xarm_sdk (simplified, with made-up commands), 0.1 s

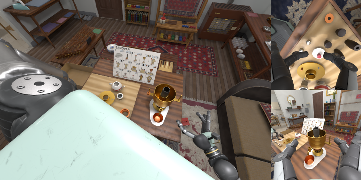R 407 -95 310, 58 81 -9, 81 -58 1, 103, tips 0 -61 145, 23 102 130, 0 60 147, -23 102 129. L 185 616 73, 1 -1 -100, 55 83 -1, 38, tips 0 28 129, 23 -102 130, 0 -27 131, -23 -103 129. Base. Head 35 58. Camera 105 38 870, 43 30 -85, 57 -82 0
right.set_servo_cartesian([407.2, -95.2, 310.2, 175.2, -85.1, 59.4])
right.set_gripper_position(696)
right.move_thumb(0.0, -61.3, 145.4)
right.move_index(23.0, 102.3, 129.5)
right.move_middle(0.0, 59.7, 146.6)
right.move_ring(-23.0, 102.4, 129.2)
left.set_servo_cartesian([184.5, 615.7, 73.5, -179.7, 0.7, 146.3])
left.set_gripper_position(254)
left.move_thumb(0.0, 28.5, 128.8)
left.move_index(23.0, -102.1, 129.6)
left.move_middle(0.0, -26.9, 130.8)
left.move_ring(-23.0, -103.0, 128.8)
base.move(0.0, 0.0, 0.0)
head.move(35.0, 58.0)

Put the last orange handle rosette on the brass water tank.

right.set_servo_cartesian([407.2, -95.0, 310.2, 176.1, -85.1, 58.4])
right.set_gripper_position(700)
right.move_thumb(0.0, -61.4, 145.3)
right.move_index(23.0, 101.5, 129.8)
right.move_middle(0.0, 59.6, 146.4)
right.move_ring(-23.0, 103.2, 128.7)
left.set_servo_cartesian([152.8, 660.2, 61.9, -179.7, 0.8, 150.8])
left.set_gripper_position(257)
left.move_thumb(0.0, 28.3, 128.9)
left.move_index(23.0, -102.1, 129.5)
left.move_middle(0.0, -26.2, 130.7)
left.move_ring(-23.0, -103.4, 128.5)
